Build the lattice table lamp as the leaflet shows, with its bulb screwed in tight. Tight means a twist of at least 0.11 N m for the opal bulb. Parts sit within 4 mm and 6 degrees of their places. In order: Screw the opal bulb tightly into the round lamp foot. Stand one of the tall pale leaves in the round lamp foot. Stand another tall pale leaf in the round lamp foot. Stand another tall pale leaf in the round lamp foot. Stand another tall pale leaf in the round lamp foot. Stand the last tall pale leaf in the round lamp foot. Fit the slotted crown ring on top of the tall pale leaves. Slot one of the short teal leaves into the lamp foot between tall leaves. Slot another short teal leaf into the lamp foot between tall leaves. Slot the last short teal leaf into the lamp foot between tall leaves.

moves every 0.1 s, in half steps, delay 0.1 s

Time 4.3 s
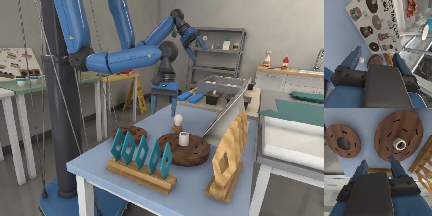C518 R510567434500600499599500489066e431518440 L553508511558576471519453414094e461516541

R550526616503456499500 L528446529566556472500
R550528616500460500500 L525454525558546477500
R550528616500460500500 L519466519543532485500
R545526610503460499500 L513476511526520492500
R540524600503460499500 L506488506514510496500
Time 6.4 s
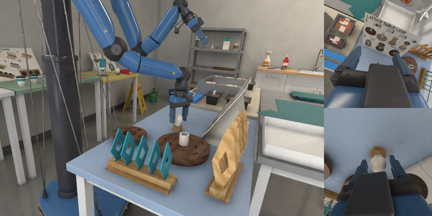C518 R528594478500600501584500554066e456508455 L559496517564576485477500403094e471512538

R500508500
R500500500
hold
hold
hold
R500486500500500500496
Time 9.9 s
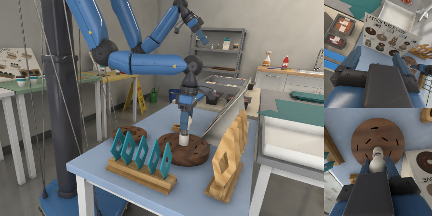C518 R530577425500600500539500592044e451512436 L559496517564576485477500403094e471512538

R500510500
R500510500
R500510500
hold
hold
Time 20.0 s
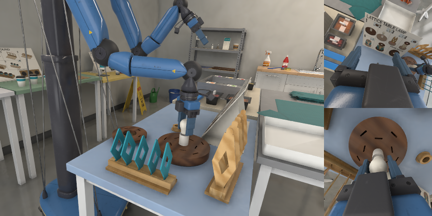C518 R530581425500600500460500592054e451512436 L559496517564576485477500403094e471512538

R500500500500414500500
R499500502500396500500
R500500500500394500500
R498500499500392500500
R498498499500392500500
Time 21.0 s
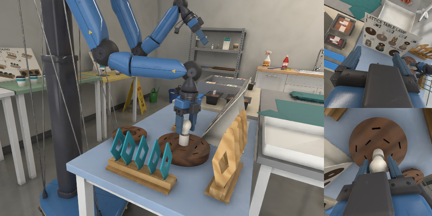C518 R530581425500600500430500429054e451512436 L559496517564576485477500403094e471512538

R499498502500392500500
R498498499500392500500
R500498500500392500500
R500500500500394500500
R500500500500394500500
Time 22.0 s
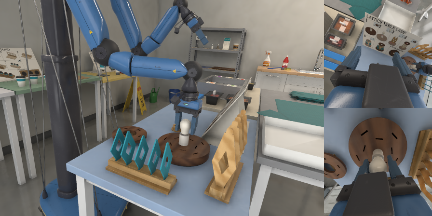C518 R530581425500600500596500471054e452511436 L559496517564576485477500403094e471512538

R500500500500394500500
R497500501500394500500
R497500501501400498500
R500500500501436498500
hold
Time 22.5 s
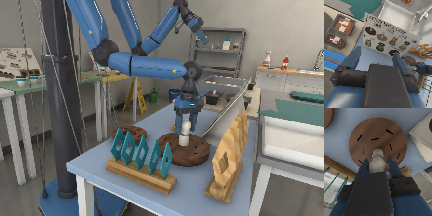C518 R530581425500600500584500555054e451512436 L559496517564576485477500403094e471512538

hold
hold
R500498500500500500486
hold
hold
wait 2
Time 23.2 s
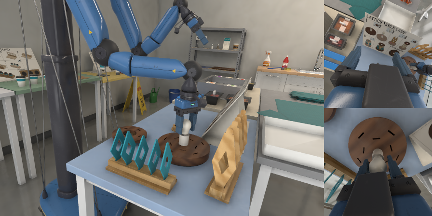C518 R530581425500600500583500556044e451512436 L559496517564576485477500403094e471512538

hold
hold
R500500500500500500495
R500500500500524500500
R500500500500564500500
R500500500500590500500
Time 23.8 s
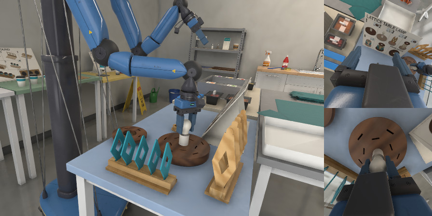C518 R530581425500600500593500536044e451512436 L559496517564576485477500403094e471512538

R500500500500600500500
R500500500500600500500
R499500502500600500500
R499500502500600500500
R500500500500600500500
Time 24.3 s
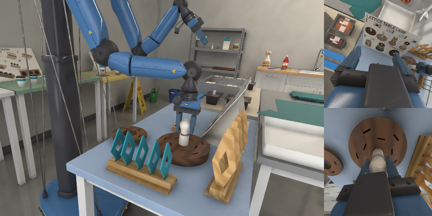C518 R530581425500600500583500445044e451512436 L559496517564576485477500403094e471512538

R500500500500600500500
R500500500500602500500
R502500501500600500500
R502500501500600500500
R502500501500600500500
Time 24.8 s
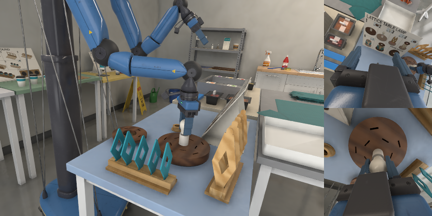C518 R530581425500600500503500400044e451512436 L559496517564576485477500403094e471512538

R502500501500600500500
R500500500500600500500
R500500500500600500500
R500500500500602500500
R500500500500602500500
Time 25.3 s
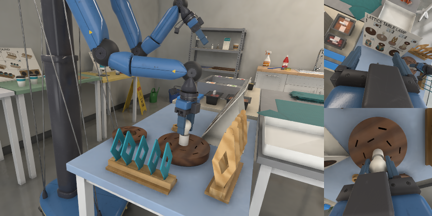C518 R530581425500600500420500441044e451512436 L559496517564576485477500403094e471512538

R502500501500600500500
R500500500500600500500
R500500500500600500500
R500500500500600500500
R500500500500578500510
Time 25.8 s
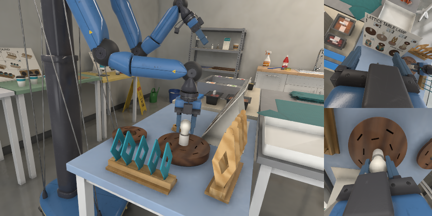C518 R530581425500600500405500531044e451512436 L559496517564576485477500403094e471512538

R500500500500538500500
hold
hold
hold
hold
R500498500500476500500
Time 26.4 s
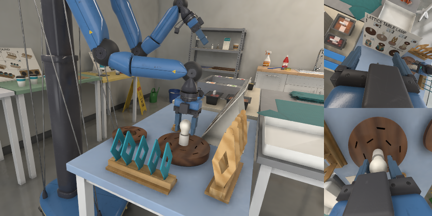C518 R530581425500600500412500547054e451512436 L559496517564576485477500403094e471512538

R500498500500434500500
R500500500500404500500
R500500500500396500500
R500500500500394500500
R500500500500394500500
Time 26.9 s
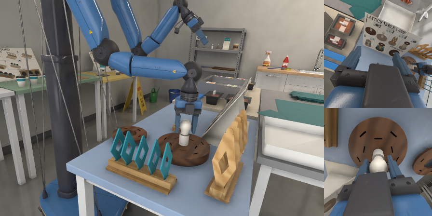C518 R530581425500600500403500476054e451511436 L559496517564576485477500403094e471512538

R497500501500394500500
R497498501500394500500
R500498500500396500500
R500500500500396500500
R500500500500394500500
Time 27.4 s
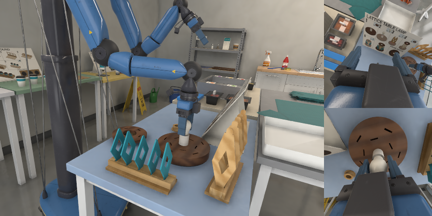C518 R530581425500600500468500405054e451512436 L559496517564576485477500403094e471512538

R500500500500394500500
R500498500500396500500
R500498500500396500500
R500500500500394500500
R500500500500394500500
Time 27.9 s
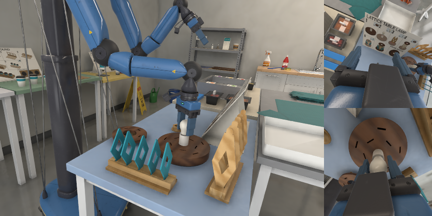C518 R530581425500600500563500422054e451512436 L559496517564576485477500403094e471512538

R500500500500394500500
R500500500500396500500
R500500500500396500500
R498498499500394500500
R498498499500394500500
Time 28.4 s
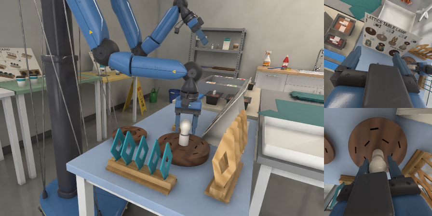C518 R530581425500600500599500512054e451512436 L559496517564576485477500403094e471512538

R500500500500394500500
R500500500500396500500
R500500500500396500500
R500500500500418500500
R500498500501460498500
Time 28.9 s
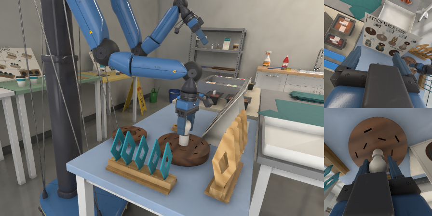C518 R530581425499600500546500589054e452511436 L559496517564576485477500403094e471512538

hold
hold
hold
R500500500500500500486
hold
hold
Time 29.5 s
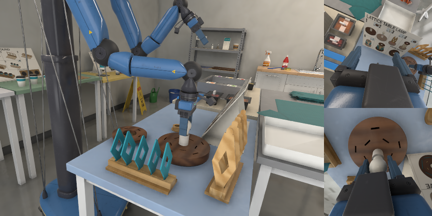C518 R530581425500600500537500593053e451512436 L559496517564576485477500403094e471512538

hold
hold
hold
R499500502500524500495
R499500502500564500500
R499500502500592500500
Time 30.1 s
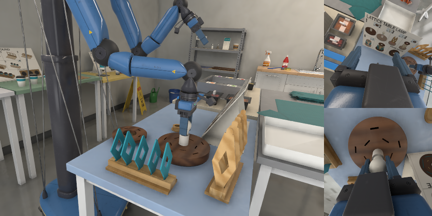C518 R530581425500600500549500587044e451512436 L559496517564576485477500403094e471512538

R499500502500600500500
R499500502500600500500
R499500502500600500500
R499500502500600500500
R499500502500600500500
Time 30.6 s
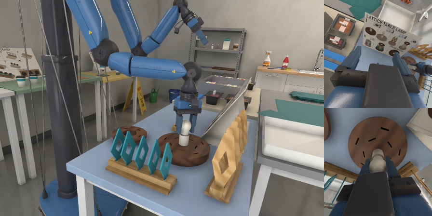C518 R530581425500600500599500511044e451512436 L559496517564576485477500403094e471512538

R499500502500600500500
R501500503500600500500
R501500503502600501500
R501500503500602500500
R502500501500602500500
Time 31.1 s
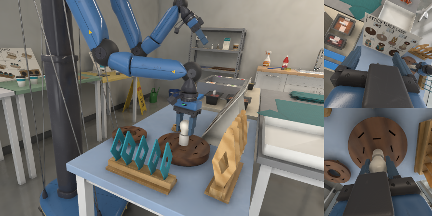C518 R530582425500600500566500425044e451512436 L559496517564576485477500403094e471512538

R502500501500600500500
R502500501500600500500
R502500501500600500500
R502500501500600500500
R502500501500600500500
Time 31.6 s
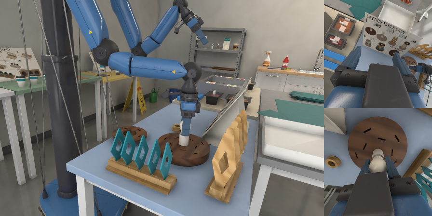C518 R529582425500600500477500403044e451512436 L559496517564576485477500403094e471512538

R502500501500600500500
R502500501500600500500
R502500501500602500500
R502500501500602500500
R500500500500578500500
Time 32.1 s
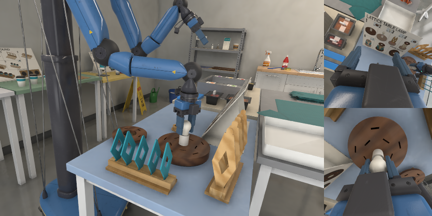C518 R530582425500600500407500463044e452511436 L559496517564576485477500403094e471512538

R500498500500536500500
hold
hold
R500498500500516500500
R500498500500532500500
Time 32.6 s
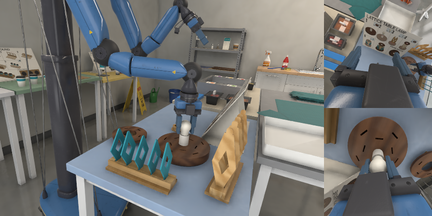C518 R530582425500600500401500489044e451512436 L559496517564576485477500403094e471512538

R500500500500536500500
R500500500500536500500
R500500500500536500500
R500500500500536500500
R500500500500528500500
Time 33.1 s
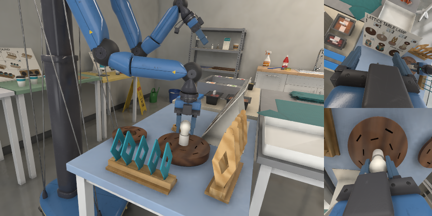C518 R530582425500600500403500523044e451511436 L559496517564576485477500403094e471512538

R500500500500518500500
R500498500500514500500
R500498500500512500500
R500500500500512500500
R500500500500514500500
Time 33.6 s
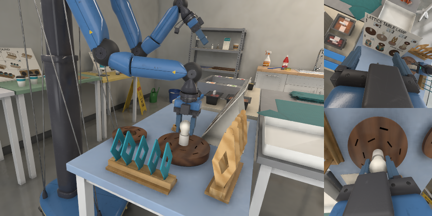C518 R530582425500600500407500538044e451512436 L559496517564576485477500403094e471512538

R500500500500498500500
hold
hold
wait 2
R500500500500498500518
hold
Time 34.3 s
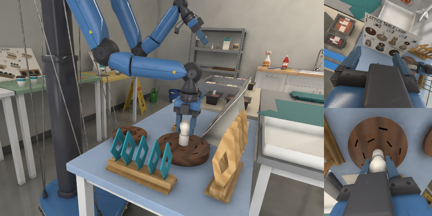C518 R530582425500600500408500539044e451511436 L559496517564576485477500403094e471512538

hold
hold
hold
hold
R499492502
R499470502
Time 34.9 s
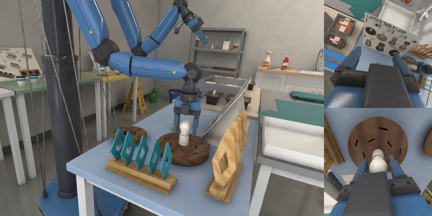C518 R530582425500600500407500538062e451512436 L559496517564576485477500403094e471512538

R500448500499496497500
R508432496496486492500
R518426496489472488468
R535426491480450478500
R552430484472432471500
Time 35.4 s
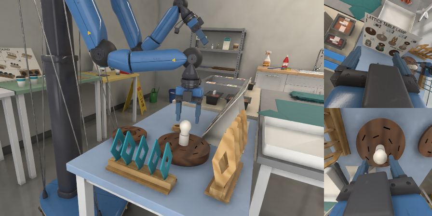C518 R533566424508600495403509522062e448513437 L559496517564576485477500403094e471512538

R567440476463426473500
R580450468456428475500
R591458463453430478500
R593466462449432481500
R586472464444436483500
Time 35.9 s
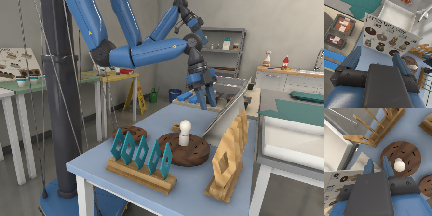C518 R554551416541588475417524450030e452512438 L559496517564576485477500403094e471512538

R572476469444442485500
R544484481457458490500
R522492492472476495500
R509498497482486496500
R505500497488492498500
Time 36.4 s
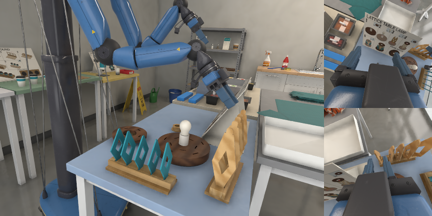C518 R567547410560571464446503416030e452511438 L559496517564576485477500403094e471512538

hold
hold
R503502497
R513514485
R527528475501500498500
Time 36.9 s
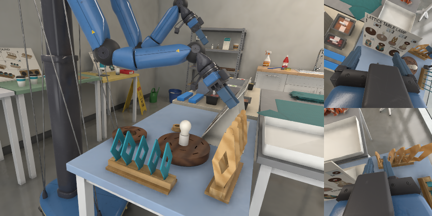C518 R569547409561570463448500415030e454511437 L559496517564576485477500403094e471512538

R534540474
R538542475
R534536480
R526526486500500500470
R511514493
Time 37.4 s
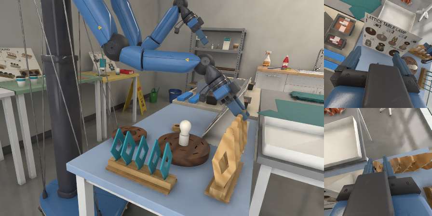C518 R578558403562569463448500415030e464505435 L560496517564576485477500403094e471512538

hold
R498498499
hold
hold
hold
